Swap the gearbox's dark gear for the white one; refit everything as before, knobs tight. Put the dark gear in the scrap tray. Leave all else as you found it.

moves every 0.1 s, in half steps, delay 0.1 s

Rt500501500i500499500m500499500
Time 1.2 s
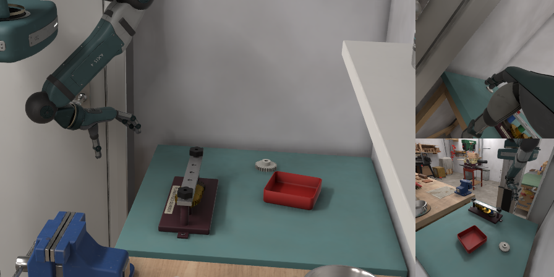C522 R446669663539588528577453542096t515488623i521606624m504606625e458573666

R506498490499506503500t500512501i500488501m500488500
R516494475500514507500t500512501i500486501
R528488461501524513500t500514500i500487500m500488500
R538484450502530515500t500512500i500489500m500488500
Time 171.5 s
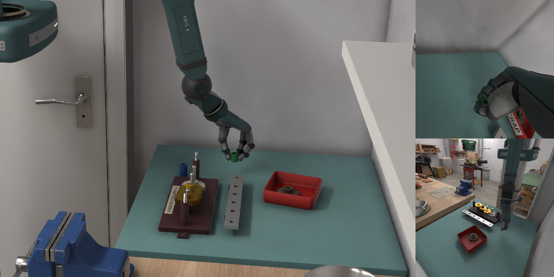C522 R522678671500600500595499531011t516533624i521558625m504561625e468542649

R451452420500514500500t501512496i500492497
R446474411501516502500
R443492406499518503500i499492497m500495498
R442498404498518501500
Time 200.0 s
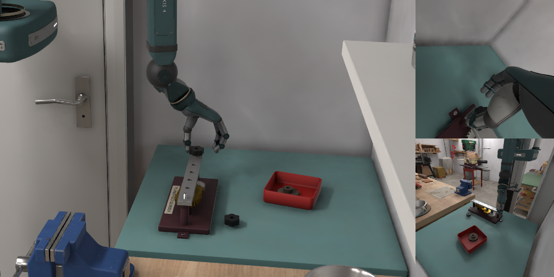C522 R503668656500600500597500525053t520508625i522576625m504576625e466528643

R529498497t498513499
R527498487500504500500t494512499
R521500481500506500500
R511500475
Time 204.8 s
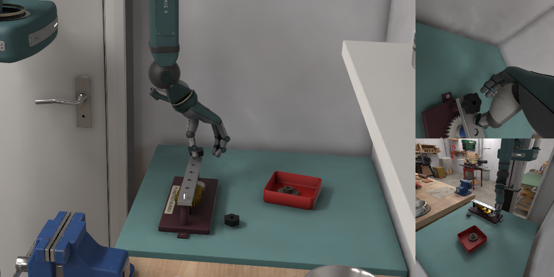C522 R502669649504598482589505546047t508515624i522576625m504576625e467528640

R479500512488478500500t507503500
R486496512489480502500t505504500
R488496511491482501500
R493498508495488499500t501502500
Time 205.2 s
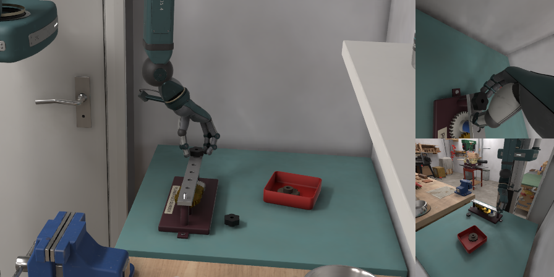C522 R497669651508596474580510559046t514516624i522576625m504576625e466527643

hold
hold
hold
Rt500505500i499496500m500495500
hold
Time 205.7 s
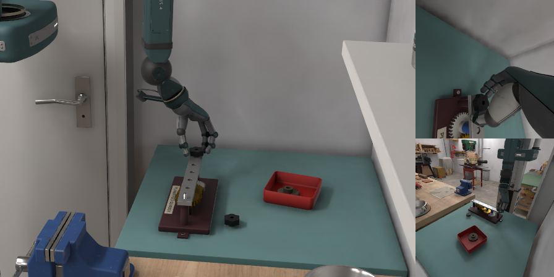C522 R497669652510596472578510562044t515517624i522576625m504576625e465526644

Ri500496500m500495500
Rt500504500i500496500m500495500
Rm500495500
Rt500499500i500496500m500495500
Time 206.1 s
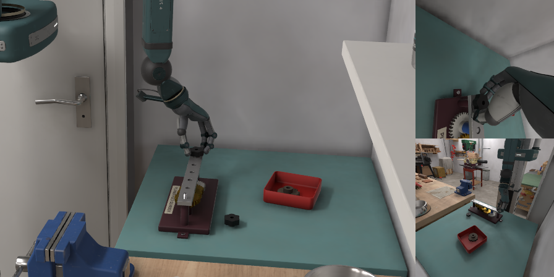C522 R497669652510596472578510562034t515522624i521571625m504570625e465526644

Rt500501500i500501500m500499500
Rt501513498i500494499m500496499
Rt502525493i499487496m500493497
Rt503533488i499481494m500489495
R502500499504506502500t502528491i499483495m501490496
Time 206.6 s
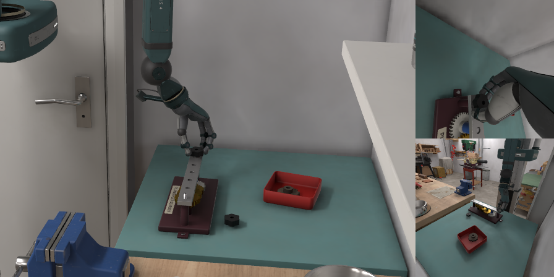C522 R497669652510596472578510562029t516525624i521569625m504569625e465526644

R503498498508518507500t501521494i500488497m501492497
R505498497513526511500
R505498497515530510500t503524492i500486496m500491497
R504498495517534509500t504528491i499485496m500490497
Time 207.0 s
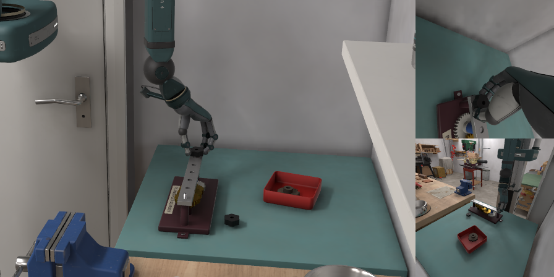C522 R497669652501598478585510551029t514524624i522568625m504569625e465526643

R504498495518534508500t505531489i499483495m500489496
R504498495518534508500
R503498494517534506500t507531489
R503498494517534506500t508531489
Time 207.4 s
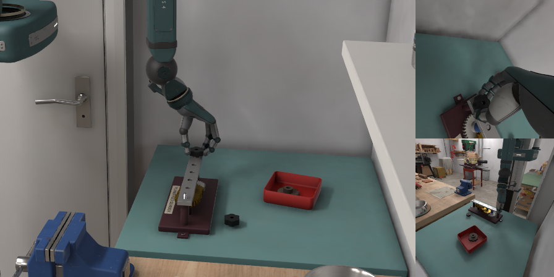C522 R497668652492599492595510531028t511524624i523567625m504568625e466526641

R503498494519534505500
R500498493518536503500
R500498493520534502500t510531489
R500498493519534501500
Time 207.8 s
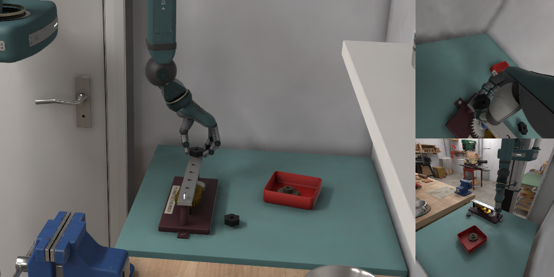C522 R497668652489599508599510508028t510525624i523567625m504569625e466526640

R500498493521534500500
R500500493521534500500t512530489i497484494
R499500491520532498500
R499500494515524498500
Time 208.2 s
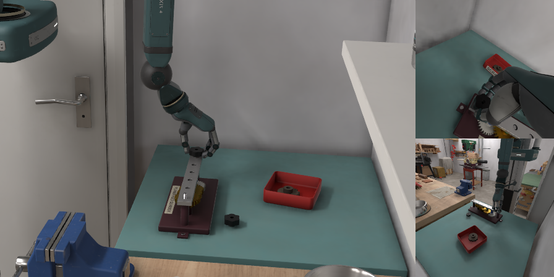C522 R498668652494597524599510486028t510525624i522567625m504569624e467527638

R499500494t514531489
hold
hold
hold
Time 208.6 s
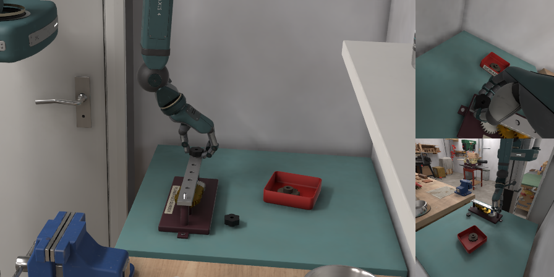C522 R498668651497596529597510480028t511525624i522567625m504569624e467528638

Rt507516496i499491498m500494499
Rt499500500i500499500m500499500
Rt500498500i500502500m500502500
Rt500496500i500504500m500504500
Rt502490500i499510500m500510500
Rt503491500i499511500
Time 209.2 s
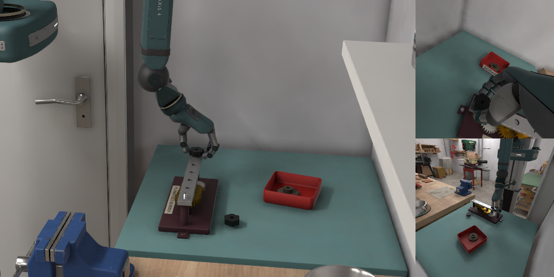C522 R498668651496596529597510479036t511521624i523571625m503573625e467528638

Rt503495500i499506500m501503500
Ri499501500
Rt502501500
R500498500
R500480500
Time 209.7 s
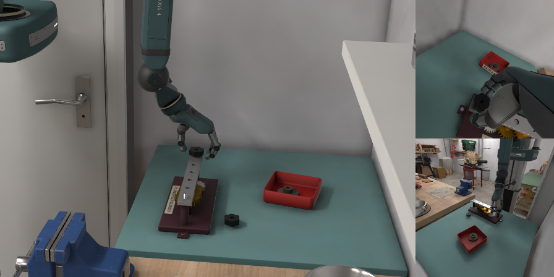C522 R497668651496596529597510479049t514514624i521579625m504578625e467528638

R500448500
R508436482497500499500
R522450446492500498500
R535474417486502496500
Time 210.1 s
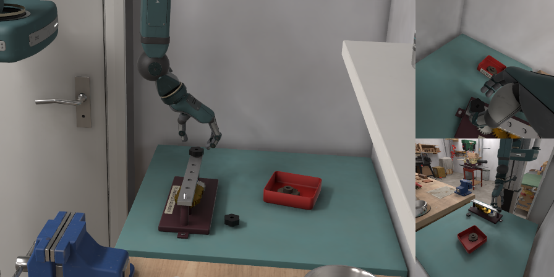C522 R498660650497596528597510479048t515515624i521578625m504578625e464520636

R542488404485500497500
R543496402485500497500
R542498400484500496500
R542502400482498497500
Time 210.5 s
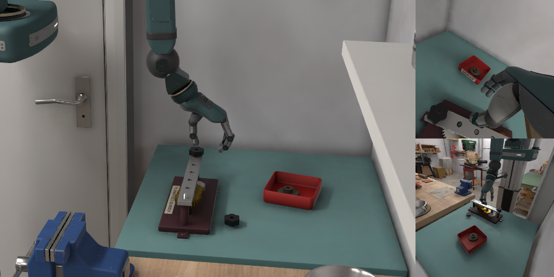C522 R506656631499598519597505478048t515515624i521578625m504578625e464517624

R541506398483498498500
R537522405484498500500
R534546416486496499500
R527570434487496498500
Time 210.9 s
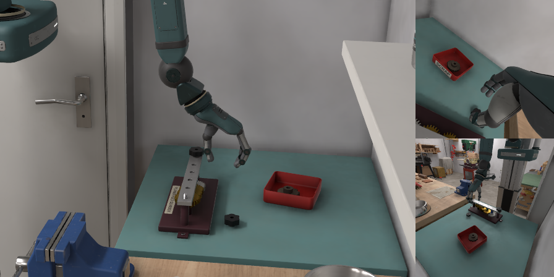C522 R515658611500600507598502479048t515515624i521578625m504578625e465520612

R518590455492498498500
R508592474
R503578489
R500552496
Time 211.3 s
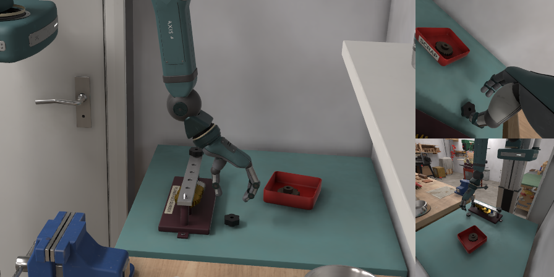C522 R519675600500600501598500480048t515515624i521578625m504578625e470537606

R499524498
R500506500500500500500
hold
hold
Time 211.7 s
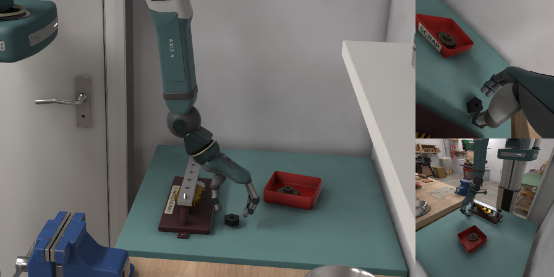C522 R519682600500600500598500480048t515515624i521578625m504578625e471544606

R498514501t500505500i500495500m500496500
R497528499
R500534500i500495500m500496500
R500528500t500504500i500495500m500496500
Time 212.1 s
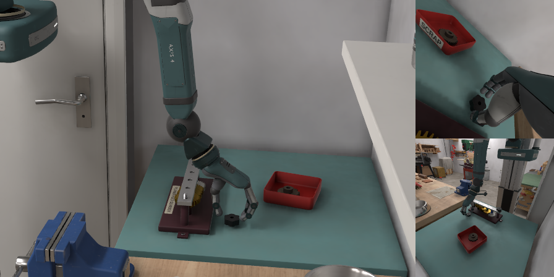C522 R519686600500600500598500480040t515519624i521574625m504574625e471547606

R500516500i500495500m500496500
Rt500503500i500495500m500496500
Rt500504500i500494500m500496501
Rt500499500i500499500m500496501
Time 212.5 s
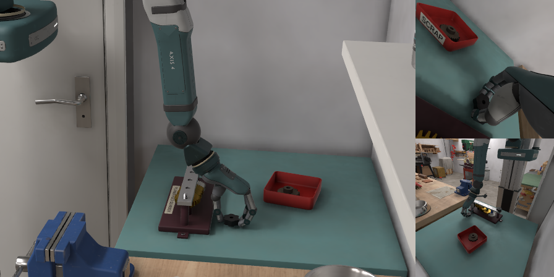C522 R519689600500600500598500480033t515522624i521569626m504570625e471550606

Rt500501500i500498500m499500500
Rt500508499i500495499m500500499
Rt501514497i500492497m500498498
Rt501515497i500491498m500496499
Rt501515497i499490498m500495499
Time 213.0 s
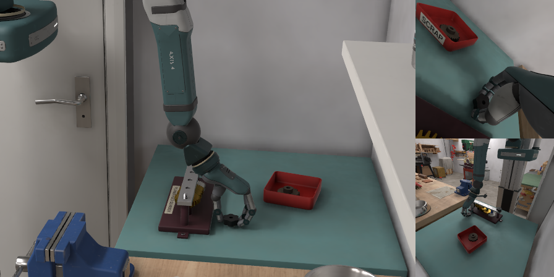C522 R519689600500600500598500480030t515523624i521567626m504569625e471550606

hold
Ri499489497
R500498500
R500486500t501515496
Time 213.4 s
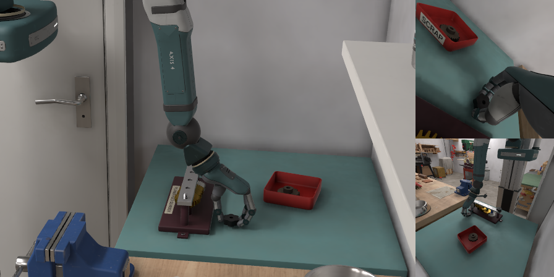C522 R519689600500600500598500480030t515523624i521567626m504569625e471550606

R500468500
R497442499t502516496i500489497m500495498
R495424499
R485412495
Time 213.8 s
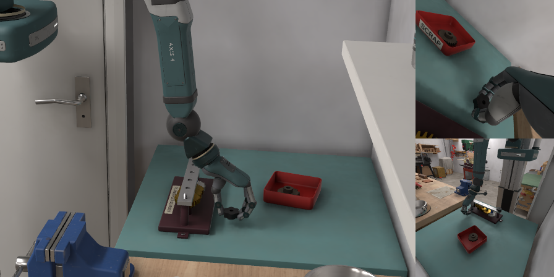C522 R519682600500600500598500480029t515523624i521567626m504568625e471544606

R473412493500502500500
R451426487500506500500
R432446482500508500500
R415472477501510502500
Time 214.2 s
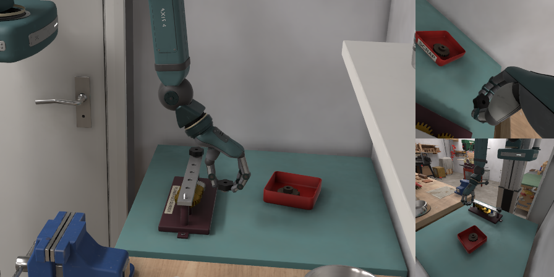C522 R513665598501600500598499478029t515523624i522567626m504568625e466526605

R412492475501510502500
R425506478500510500500
R446510483500508500500
R472508491
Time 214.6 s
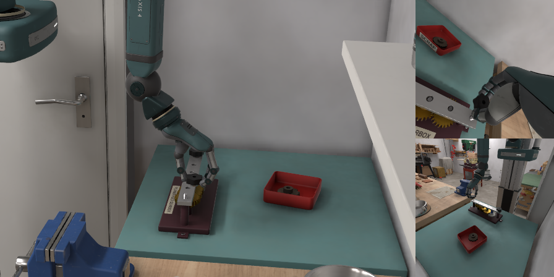C522 R496662594501600500596499471029t515523624i522567626m504568625e463521600

R489504497
hold
hold
R501508497
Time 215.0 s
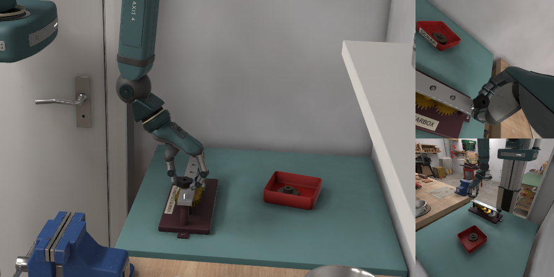C522 R492663593501600500595499469029t515523624i522567626m504568625e463522598

R502518496
R503520498
R502518499
R500516500
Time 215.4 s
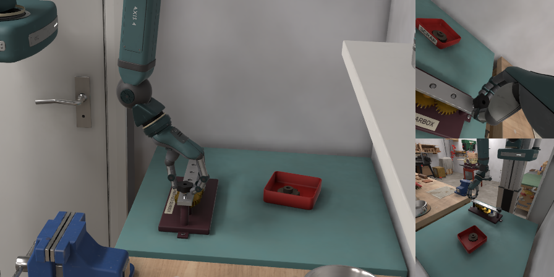C522 R493665592501600500595499469029t515523624i522567626m504568625e464525598

R500514500
R500508500
hold
hold
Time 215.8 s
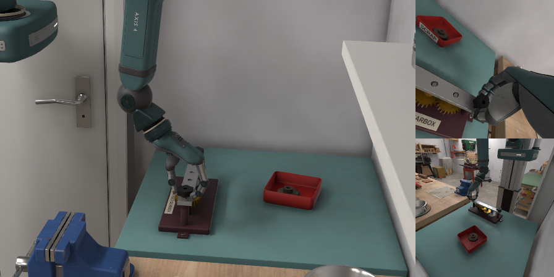C522 R493668593501600500595499469029t516523624i522566626m504568625e465527597

R499502498507508500500
R500502496513518499500
R500502496518524499500
R500502496518526499500
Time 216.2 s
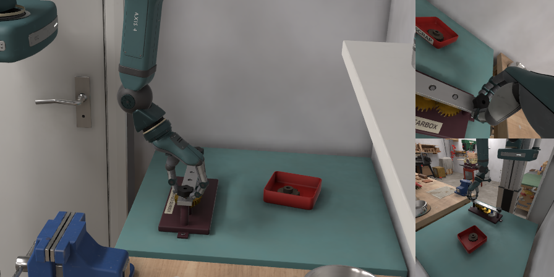C522 R493668592501600506592501461029t515523624i522566626m504567624e464527597

R499502494520528498500
R497502495520530498500
R497502495519528496500
R498502497519528496500
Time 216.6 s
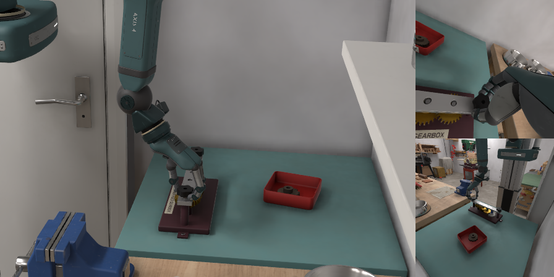C522 R493668592506598518583506444029t515523624i522566626m504567624e464527596

R498502497516526495500
R498502497514522496500
R497502499508514498500i498489497m501497500
hold
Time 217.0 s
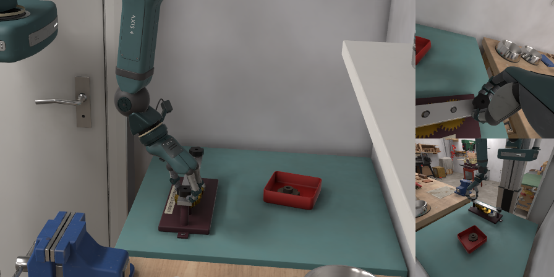C522 R493668592513595527572510432029t515523624i522566626m504567624e464528594

hold
R516500504495490503500t501513498i499492498
R532500507490480503500t500504499i500497499m500499499
R543498503488476503500t501499500i501502500m500501500
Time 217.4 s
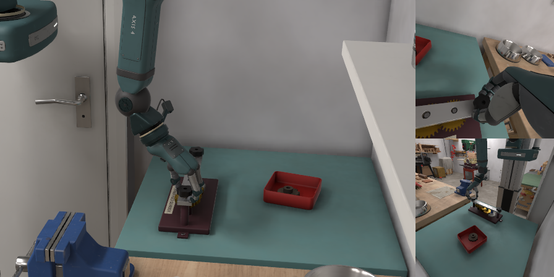C522 R494668592511596526575509434030t514521625i521564625m504567625e464528595

R544498493485476502500t501499500i501507501m500504500
R538498483485478502500t500500499i500508501m500507501
R528498477485480502500t497502499i500510500m500507500
R519496477485482502500t493507499m500505500
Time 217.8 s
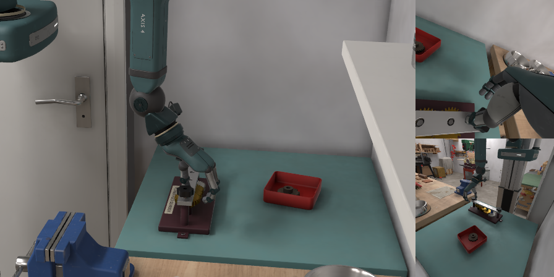C522 R501668591506598518584505446048t523508625i522571626m504572625e465528596

R510496478485482502500t490511500i500504500
R501498481485482502500t485513500
R489500485486480504500t481510500
R478504499484478505500t480500501
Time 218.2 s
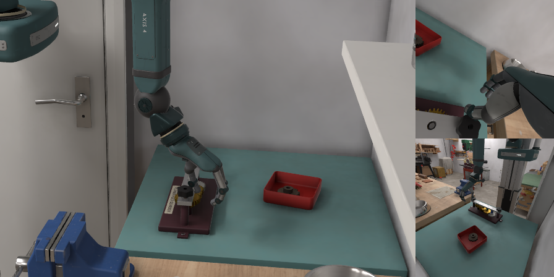C522 R502667585503600508589501455037t527524623i522576626m504576625e464528594

R474504511486478504500t481495500
R475504517490484503500t487492500
R479502519496492500500t493490500
R484500521499494498500t500491501
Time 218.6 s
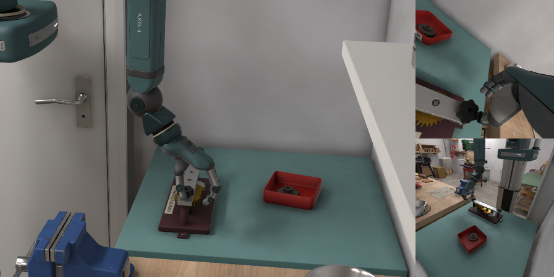C522 R497668586500600500594500465040t504522623i522576626m504576625e464527594

R490500522500494500500t503493501
R498500524500494500500t506495501
R507500524500494500500t508498501
R515500522500494500500t510501501
